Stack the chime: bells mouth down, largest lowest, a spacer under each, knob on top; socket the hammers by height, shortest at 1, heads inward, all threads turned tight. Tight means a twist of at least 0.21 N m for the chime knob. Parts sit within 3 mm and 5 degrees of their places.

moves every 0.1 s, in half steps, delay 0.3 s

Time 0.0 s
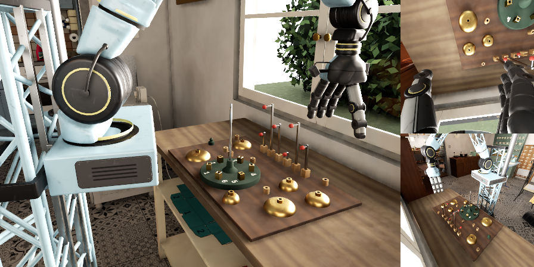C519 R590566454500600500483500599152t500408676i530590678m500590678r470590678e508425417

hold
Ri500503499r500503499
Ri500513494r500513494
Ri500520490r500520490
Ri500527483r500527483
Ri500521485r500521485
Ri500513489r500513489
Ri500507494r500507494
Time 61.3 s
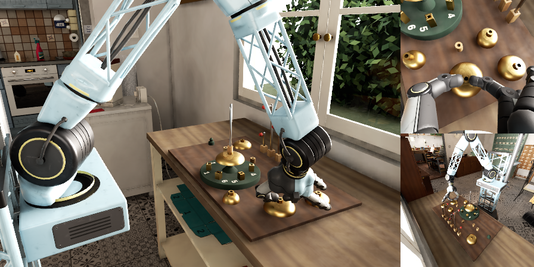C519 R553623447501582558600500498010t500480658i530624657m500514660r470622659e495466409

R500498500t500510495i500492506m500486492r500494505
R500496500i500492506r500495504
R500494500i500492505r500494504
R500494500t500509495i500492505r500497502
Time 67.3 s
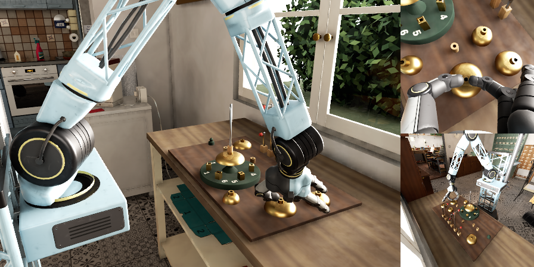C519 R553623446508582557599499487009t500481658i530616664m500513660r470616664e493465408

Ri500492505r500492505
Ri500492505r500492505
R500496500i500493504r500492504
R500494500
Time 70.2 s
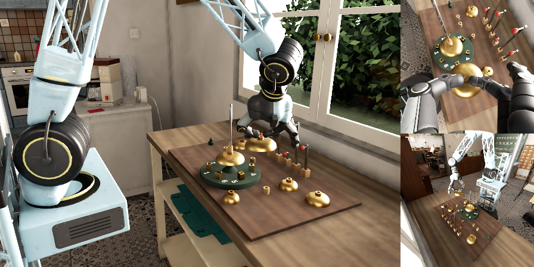C519 R539576469497583556600499505009t500481658i530595676m500513660r470595676e453445415

R473426556501486501500
R478442545501490501500
R486462530501494501500
R492478517501496501500
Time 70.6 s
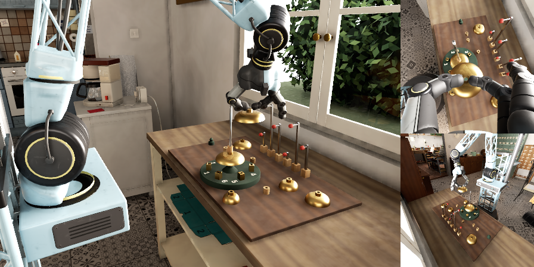C519 R532560481492583555599500515009t500481658i530595676m500513660r470595676e443442415

R497490506
R499496501
hold
hold
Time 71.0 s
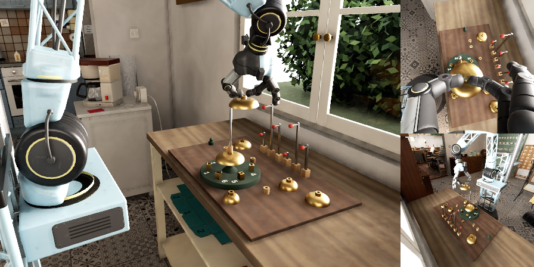C519 R530554486489583555598501518009t500481658i530595676m500513660r470595676e441442415

R501498499
hold
R500498500
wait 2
R496498507
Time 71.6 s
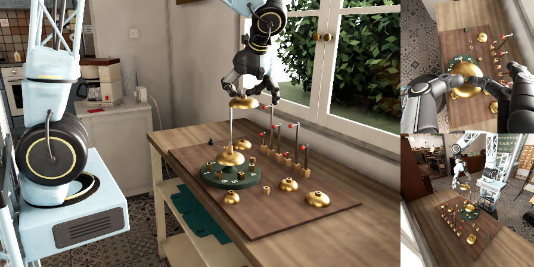C519 R530554486489582556598501518009t500481658i530595676m500513660r470595676e441441415

R491498516
R481498529
R476498541
R471500549
R470504551
R476512541
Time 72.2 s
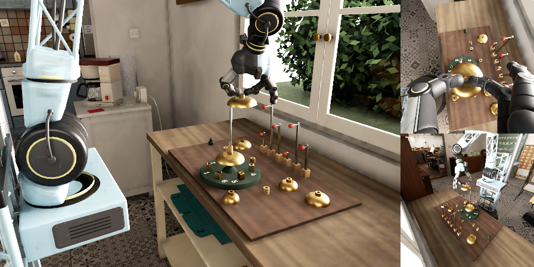C519 R527554490489582555598501518009t500481658i530595676m500513660r470595676e440441416

R484520529500500497500
R492526514
R496524507500500500500
R499520501
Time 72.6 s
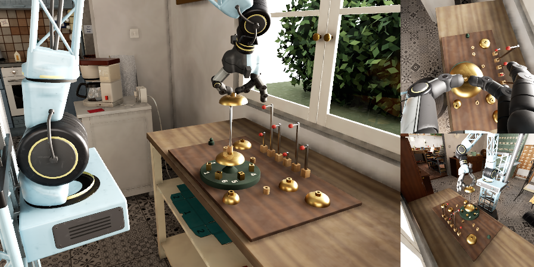C519 R522556499489583555598501518009t500481658i530595676m500513660r470595676e440441417

R500516500
R499510499
R500506500
hold
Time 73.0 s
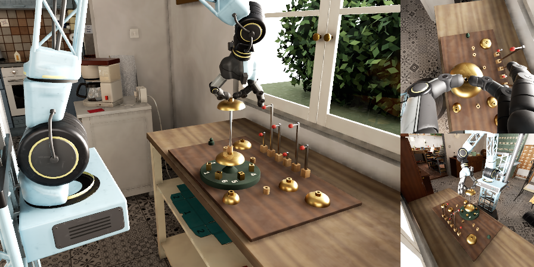C519 R521561501489583555598500518009t500481658i530595676m500513660r470595676e442442418

R500500500
hold
hold
hold
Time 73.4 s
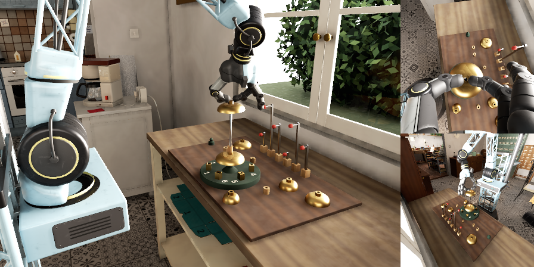C519 R521562501490583555598500518009t500481658i530595676m500513660r470595676e442442419

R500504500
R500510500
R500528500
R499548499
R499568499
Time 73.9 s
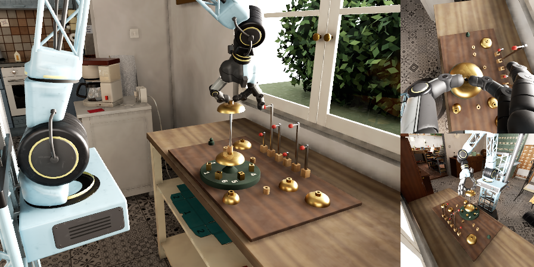C519 R521563501490583555598500518009t500481658i530595676m500513660r470595676e443442419

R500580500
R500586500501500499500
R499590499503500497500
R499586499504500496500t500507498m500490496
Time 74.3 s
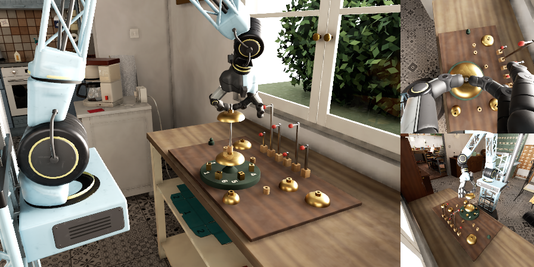C519 R521573501489583555598500518009t500481658i530595676m500513660r470595676e450444421

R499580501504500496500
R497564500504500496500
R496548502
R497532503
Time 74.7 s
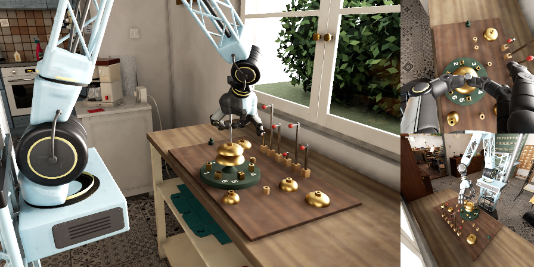C519 R522590500491582557598498518001t500484656i530595676m500509658r470595676e461448424

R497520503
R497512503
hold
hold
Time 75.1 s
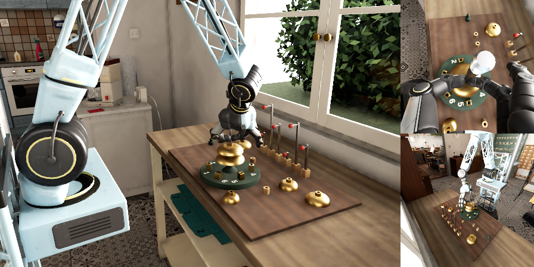C519 R521598500492581558598497518001t500484656i530595676m500509658r470595676e466450425

R497506503
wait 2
R499506501t500503499m500494497
Rt500500501m500499500
Rt500499500m500501500
hold
Rt500498500m500501500
Rt500497501m500501500
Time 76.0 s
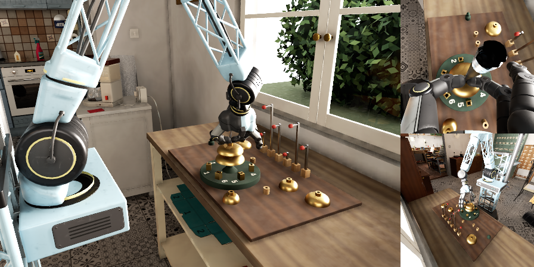C519 R521599500492581558598497518002t500484656i530595676m500509658r470595676e467451425

Rt500493502i500502499m500506500r500502499
Rt500487504i500515492m500513501r500515492
Rt500482504i500517491m500518502r500517491
Rt500481504i500516490m500511501r500516490
Rt500493502i500515489m500504501r500515490
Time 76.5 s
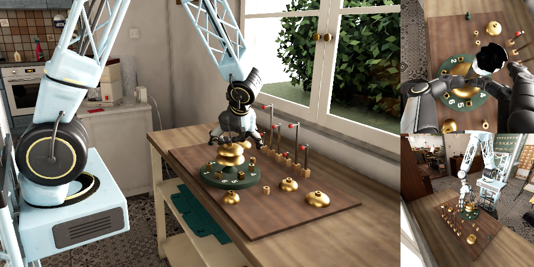C519 R522599500492581558598496518011t500481655i530599674m500516659r470599674e467451425

Rt500502500i500512490r500512491
Rt500505499i500509493r500509493
hold
R500496497t500502500r500505496
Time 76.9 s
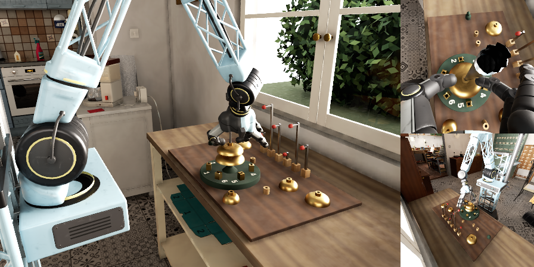C519 R521599500492581558598496518036t500467659i530620661m500526660r470621660e467451425

R501492496r500502498
R502484489t500501500r500501499
R505474480499500499500
R501460493490504496500
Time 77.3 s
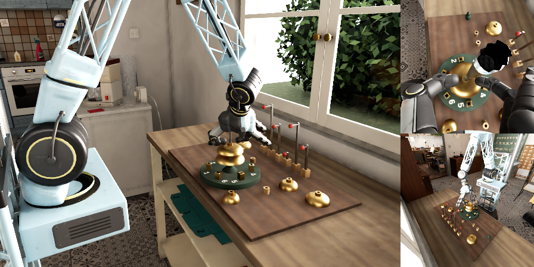C519 R521599500492581558598496518032t500471658i530624657m500526660r470624657e466450425

R497448521480506495500
R491448551474508493500
R491454563474508493500
R491458563476508494500
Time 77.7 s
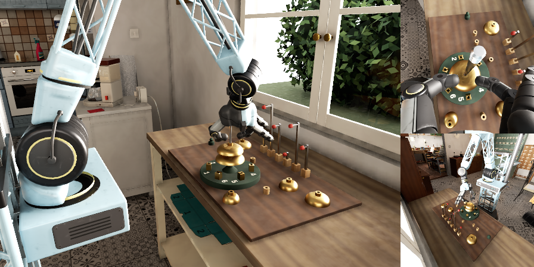C519 R522591499495585553599496516031t500471658i530624657m500526660r470625657e458447424

R490466570476506494500i500500499
R484482583476506494500e493506543
R478502594477506492500i500502498e511514551
R477520601481506494500i500503497e526524560
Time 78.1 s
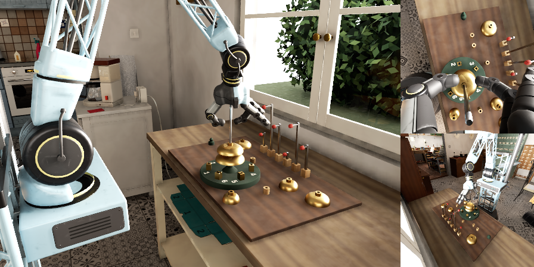C519 R520583511501593538599494512031t500471658i530624658m500526660r470625657e449445431

R474536602483506495500i500503497e533532571
R481548594486510495500i500505496e530536579
R493556575487518496500i500503497
R518564536490534496500i500505496
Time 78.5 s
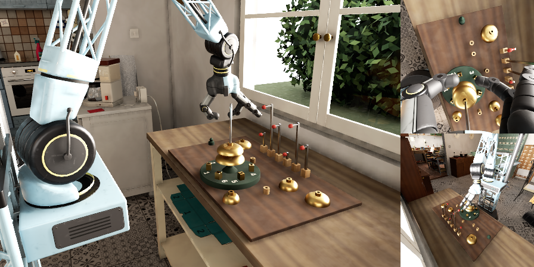C519 R515586531505597524599492509031t500471658i530621661m500526660r470625657e453450443

R544572497493548496500i500504496
R565574465494560497500i500503497
R574576449494568497500
R580578443493572499500e526542557
